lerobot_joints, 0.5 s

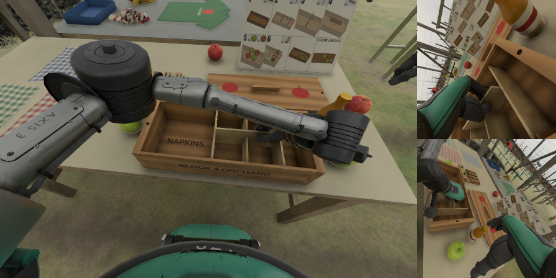R joints 77 109 -53 117 122 -69 -31, 378 -385 254, 1 0 -100, 75 66 1, 96, tips 15 -12 123, 21 106 124, 4 106 125, -13 107 122, -28 104 102. L joints 92 -9 -98 96 45 -110 85, 396 -123 80, 10 41 -91, -99 13 -5, 0, tips 15 -39 123, 24 -52 125, 6 -52 125, -10 -43 56, -22 -42 51. Torso joints 232. Base. Head 3 49. Camera 136 4 450, 55 3 -83, 5 -100 -1
{"right_j1.pos": 77.0, "right_j2.pos": 108.6, "right_j3.pos": -52.6, "right_j4.pos": 117.2, "right_j5.pos": 122.2, "right_j6.pos": -69.4, "right_j7.pos": -30.6, "right_grip.pos": 100, "right_thumb_x.pos": 14.9, "right_thumb_y.pos": -12.0, "right_thumb_z.pos": 123.1, "right_index_x.pos": 21.1, "right_index_y.pos": 105.6, "right_index_z.pos": 124.2, "right_middle_x.pos": 4.0, "right_middle_y.pos": 106.3, "right_middle_z.pos": 125.3, "right_ring_x.pos": -12.5, "right_ring_y.pos": 106.7, "right_ring_z.pos": 121.6, "right_little_x.pos": -28.1, "right_little_y.pos": 104.4, "right_little_z.pos": 102.2, "left_j1.pos": 92.1, "left_j2.pos": -8.9, "left_j3.pos": -97.7, "left_j4.pos": 95.7, "left_j5.pos": 44.9, "left_j6.pos": -110.0, "left_j7.pos": 85.2, "left_grip.pos": 0, "left_thumb_x.pos": 15.4, "left_thumb_y.pos": -39.3, "left_thumb_z.pos": 123.0, "left_index_x.pos": 23.6, "left_index_y.pos": -52.5, "left_index_z.pos": 124.8, "left_middle_x.pos": 6.2, "left_middle_y.pos": -51.7, "left_middle_z.pos": 124.9, "left_ring_x.pos": -10.0, "left_ring_y.pos": -42.5, "left_ring_z.pos": 55.9, "left_little_x.pos": -21.7, "left_little_y.pos": -41.6, "left_little_z.pos": 51.3, "t1.pos": 232.3, "forward.pos": 0.0, "left.pos": 0.0, "turn_left.pos": 0.0, "pan.pos": 2.9, "tilt.pos": 48.6}

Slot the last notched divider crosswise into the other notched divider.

{"right_j1.pos": 76.9, "right_j2.pos": 108.6, "right_j3.pos": -52.8, "right_j4.pos": 117.2, "right_j5.pos": 122.2, "right_j6.pos": -69.3, "right_j7.pos": -30.6, "right_grip.pos": 100, "right_thumb_x.pos": 14.9, "right_thumb_y.pos": -12.0, "right_thumb_z.pos": 123.1, "right_index_x.pos": 21.1, "right_index_y.pos": 105.6, "right_index_z.pos": 124.2, "right_middle_x.pos": 3.9, "right_middle_y.pos": 106.3, "right_middle_z.pos": 125.3, "right_ring_x.pos": -12.6, "right_ring_y.pos": 106.7, "right_ring_z.pos": 121.6, "right_little_x.pos": -28.1, "right_little_y.pos": 104.3, "right_little_z.pos": 102.2, "left_j1.pos": 88.5, "left_j2.pos": -8.7, "left_j3.pos": -97.5, "left_j4.pos": 95.1, "left_j5.pos": 41.1, "left_j6.pos": -110.4, "left_j7.pos": 84.2, "left_grip.pos": 0, "left_thumb_x.pos": 22.5, "left_thumb_y.pos": -87.3, "left_thumb_z.pos": 89.0, "left_index_x.pos": 16.7, "left_index_y.pos": -26.3, "left_index_z.pos": 109.3, "left_middle_x.pos": 3.2, "left_middle_y.pos": -22.8, "left_middle_z.pos": 102.9, "left_ring_x.pos": -10.4, "left_ring_y.pos": -42.1, "left_ring_z.pos": 56.3, "left_little_x.pos": -21.1, "left_little_y.pos": -40.7, "left_little_z.pos": 52.2, "t1.pos": 233.7, "forward.pos": 0.0, "left.pos": 0.0, "turn_left.pos": 0.0, "pan.pos": 2.9, "tilt.pos": 48.6}
